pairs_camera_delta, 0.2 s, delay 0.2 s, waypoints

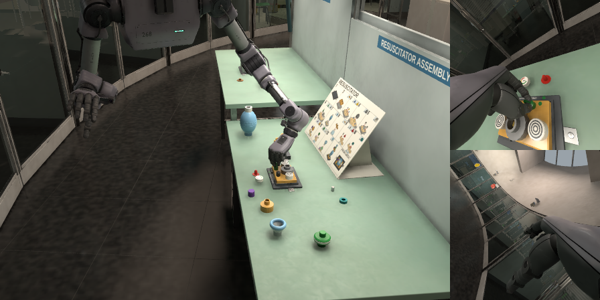R -386 -66 1132, 1 93 -38, 38 -35 -85, 96, tips 15 -12 123, 26 105 124, 5 106 125, -16 106 122, -40 102 103. L 225 61 1759, 3 89 45, 82 -28 50, 0, tips 15 -38 124, 21 -55 125, 5 -45 63, -12 -42 56, -28 -39 52. Base. Camera 916, -2 -89 -45

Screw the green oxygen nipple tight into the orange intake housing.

R: position x=+0 y=+0 z=-1 rotation rx=+0.2 ry=-0.1 rz=+0.1 | L: position x=+0 y=+1 z=-2 rotation rx=+0.7 ry=+23.8 rz=+12.4 thumb thumb_x=+2 thumb_y=-11 thumb_z=-4 index index_x=-1 index_y=+10 index_z=-4 middle middle_x=+0 middle_y=+0 middle_z=+1 ring ring_x=+0 ring_y=+0 ring_z=+0 little little_x=+0 little_y=+0 little_z=+0 | base forward=+0 left=+0 turn_left=+0.0
